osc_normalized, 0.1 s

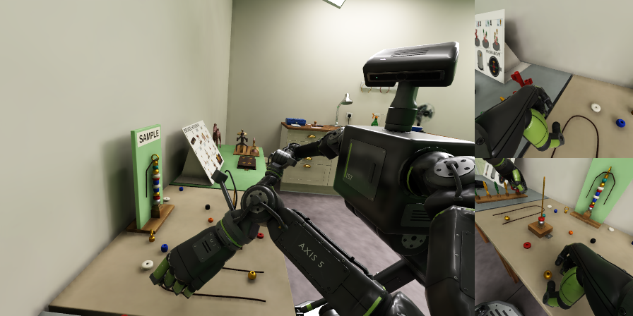R 346 -107 20, -13 41 -90, 96 29 0, 21, tips 17 22 106, 17 72 108, 6 44 74, -10 40 66, -21 39 59. L 575 228 68, 34 -37 -87, -75 -67 0, 18, tips 17 -24 107, 17 -71 108, 6 -44 75, -10 -40 66, -21 -39 59. Base. Camera 494 584 408, -5 -96 -26, -100 4 6

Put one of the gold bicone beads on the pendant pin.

[-0.002, 0.006, -0.019, 0.000, 0.000, 0.000, 0.60, 0.000, 0.015, 0.000, -0.001, -0.018, 0.002, 0.000, 0.000, 0.000, 0.000, 0.000, 0.000, 0.000, 0.000, 0.000, 0.000, 0.000, 0.000, 0.000, 0.000, 0.000, 0.61, 0.000, 0.000, 0.000, 0.000, 0.000, 0.000, 0.000, 0.000, 0.000, 0.000, 0.000, 0.000, 0.000, 0.000, 0.000, 0.000, 0.000, 0.000]
